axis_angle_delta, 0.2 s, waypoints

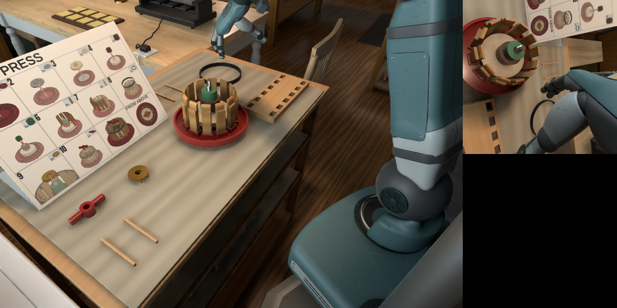R 598 -6 219, 3 -51 -86, 60 70 -39, 96, tips 15 -14 122, 21 108 123, 4 109 124. Base. Camera -62 453 572, 61 -40 -68, -54 -84 0

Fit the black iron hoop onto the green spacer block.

position: 5.1 -1.9 -2.5; rotation: 0.35 -0.19 -0.92 19.3; thumb: 0.0 -0.1 0.0; index: 0.0 0.1 0.0; middle: 0.0 0.0 0.0
base: 0.0 0.0 0.0
